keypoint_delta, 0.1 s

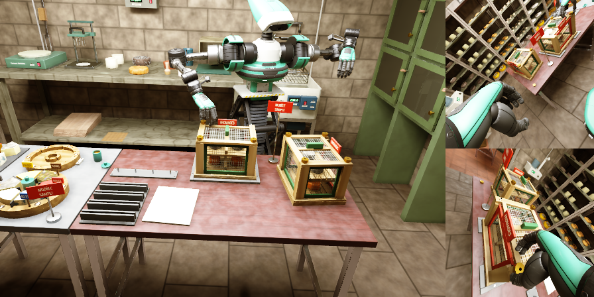R -53 560 1325, 0 100 0, 74 0 -67, 45, tips 11 12 124, 24 72 125, 6 73 126, -10 40 66, -22 39 60. L 639 382 1602, 0 100 0, 36 0 93, 32, tips 15 -24 124, 21 -70 125, 4 -70 125, -13 -71 122, -28 -73 109. Base. Camera 766, 2 47 88, 100 -3 0

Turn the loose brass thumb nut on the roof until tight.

R516499485506501495496500504t506507500m500500500r500500500l500500500 L501500499499501500499501500t500500500i500499500m500500500r500500500l500501500 B500500500
